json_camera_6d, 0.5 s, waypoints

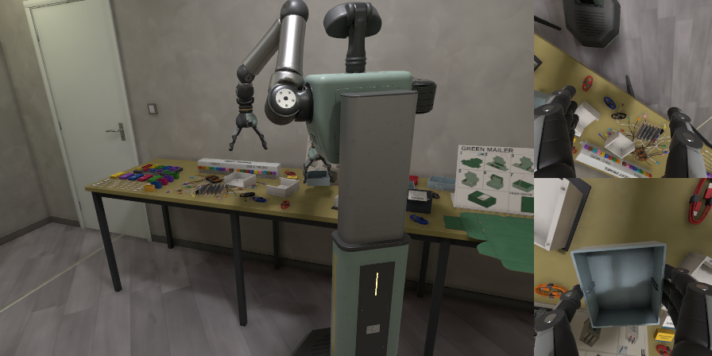R 261 -17 1683, 5 94 33, -100 3 6, 108, tips 0 -65 145, 23 61 146, 0 61 146, -23 61 146. L -83 -139 1414, 4 94 33, -99 9 -14, 126, tips 0 76 145, 23 -74 147, 0 -74 147, -23 -74 147. Base. Camera 659, -4 -95 -32
{"right": {"position": [0.261, -0.017, 1.683], "rotation": [-0.051, 0.328, -0.943, -0.997, 0.030, 0.065], "gripper": 0.108, "thumb": [0.000, -0.065, 0.145], "index": [0.023, 0.061, 0.146], "middle": [0.000, 0.061, 0.146], "ring": [-0.023, 0.061, 0.146]}, "left": {"position": [-0.083, -0.139, 1.414], "rotation": [0.161, 0.316, -0.935, -0.986, 0.089, -0.140], "gripper": 0.126, "thumb": [0.000, 0.076, 0.145], "index": [0.023, -0.074, 0.147], "middle": [0.000, -0.074, 0.147], "ring": [-0.023, -0.074, 0.147]}, "base": [0.000, 0.000, 0.000]}

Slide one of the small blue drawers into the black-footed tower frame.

{"right": {"position": [0.344, 0.027, 1.526], "rotation": [0.533, 0.252, -0.807, -0.845, 0.204, -0.494], "gripper": 0.094, "thumb": [0.000, -0.056, 0.147], "index": [0.023, 0.055, 0.147], "middle": [0.000, 0.056, 0.147], "ring": [-0.023, 0.056, 0.147]}, "left": {"position": [-0.082, -0.139, 1.414], "rotation": [0.161, 0.316, -0.935, -0.986, 0.088, -0.140], "gripper": 0.126, "thumb": [0.000, 0.076, 0.145], "index": [0.023, -0.074, 0.147], "middle": [0.000, -0.074, 0.147], "ring": [-0.023, -0.074, 0.147]}, "base": [0.000, 0.000, 0.000]}
